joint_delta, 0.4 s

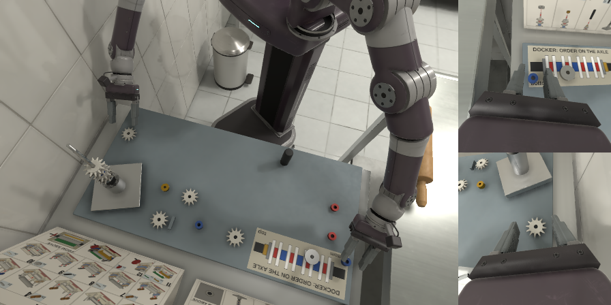R joints -1 58 72 18 98 32 45, 583 -63 77, 51 54 -67, 72 -69 0, 67. L joints 80 74 39 36 93 37 43, 292 710 67, 67 33 -67, 44 -90 0, 39. Torso joints 819. Base. Camera 593 533 849, -26 -33 -91, -80 61 1

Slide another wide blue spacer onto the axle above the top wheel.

L494568461463497496511500 B500500500
